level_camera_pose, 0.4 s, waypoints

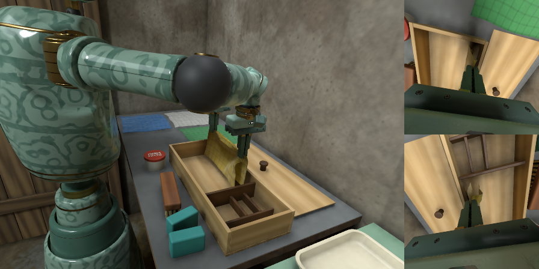R 134 322 625, 0 100 0, -92 0 -39, 3. L 53 320 817, 0 100 -1, 92 0 40, 3. Base. Camera 1263, 1 39 92, 100 -3 0
R533581406500600500408500461003 L513580454500600499592500540003 B500500500

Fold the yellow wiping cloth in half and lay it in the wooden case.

R533584406500600500408500461005 L513584454500600499592500540005
